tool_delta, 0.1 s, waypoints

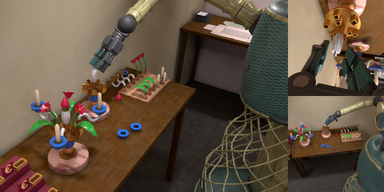R -160 637 1265, -51 72 -47, 67 -1 -74, 41. Base. Camera 885, 4 53 85, 100 -8 0

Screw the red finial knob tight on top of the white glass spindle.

R511499468499500500500 B500500500
